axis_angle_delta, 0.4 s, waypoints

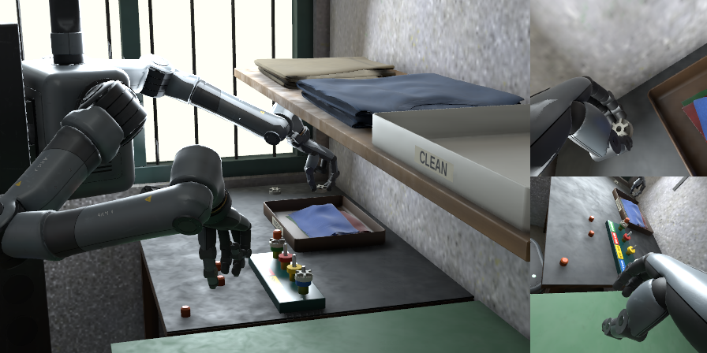R 137 -466 136, -1 -2 -100, 82 58 -2, 46, tips 16 16 124, 26 78 124, 6 78 124, -13 40 66. L 764 146 50, -1 0 -100, -98 19 1, 25, tips 17 -25 123, 25 -65 125, 6 -67 124, -13 -42 57. Base. Camera -444 -1588 633, 49 83 -26, 86 -51 -1

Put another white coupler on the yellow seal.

right position: 0.0 0.0 0.0; rotation: 0.11 0.01 -0.99 0.9; gripper: 4.6; thumb: 0.0 0.0 0.0; index: 0.0 0.1 0.0; middle: 0.0 0.1 0.0; ring: 0.0 0.0 0.0
left position: -1.1 -0.1 1.3; rotation: 0.18 -0.27 -0.95 0.4; gripper: 1.1; thumb: 0.1 -1.3 -0.3; index: -0.1 0.8 -0.2; middle: 0.0 0.5 -0.2; ring: 0.0 0.1 0.0
base: 0.0 0.0 0.0
